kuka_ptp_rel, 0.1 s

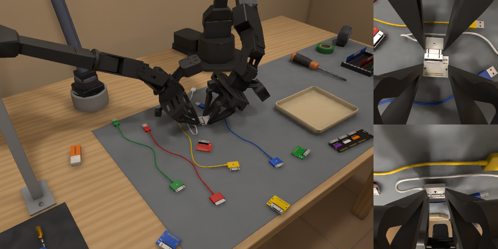R joints 73 44 72 -20 26 26, 283 141 20, 33 56 -76, -87 48 -3, 25. L joints 35 16 119 42 49 68, 299 178 12, -24 -45 -86, -88 47 0, 34. Camera 740 -326 498, -58 55 -61, 69 72 -1

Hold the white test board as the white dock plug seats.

R: PTP_REL {A1 -0.01, A2 0.10, A3 -0.16, A4 0.03, A5 0.05, A6 -0.13}
R: GRIP(14.8)
L: PTP_REL {A1 0.06, A2 0.00, A3 -0.05, A4 -0.16, A5 0.00, A6 0.13}
L: GRIP(23.8)
